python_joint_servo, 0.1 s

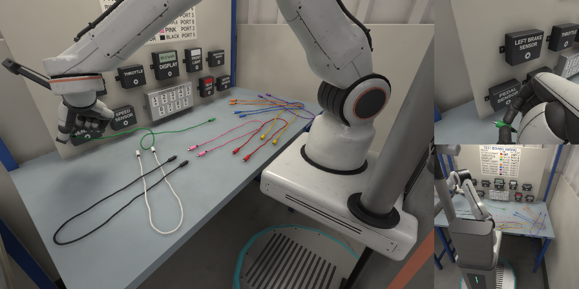R joints -49 35 89 -76 55 134, 664 460 129, 41 38 -83, 67 -74 -1, 0, tips 26 52 155, 26 77 157, 9 64 89, -14 61 80, -31 59 72. Torso joints 488. Base. Camera -22 587 422, 57 -64 -52, -76 -65 -2
arm.servo_j([-0.848, 0.602, 1.545, -1.322, 0.962, 2.339])
arm.gripper.move(0.000)
arm.move_thumb(0.026, 0.052, 0.155)
arm.move_index(0.026, 0.077, 0.157)
arm.move_middle(0.009, 0.064, 0.089)
arm.move_ring(-0.014, 0.061, 0.080)
arm.move_little(-0.031, 0.059, 0.072)
torso.move(0.488)
base.move(0.000, 0.000, 0.000)

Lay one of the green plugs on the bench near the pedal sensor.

arm.servo_j([-0.864, 0.716, 1.475, -1.347, 0.897, 2.362])
arm.move_thumb(0.030, 0.072, 0.145)
arm.move_index(0.031, 0.057, 0.145)
arm.move_ring(-0.014, 0.061, 0.079)
arm.move_little(-0.031, 0.059, 0.073)
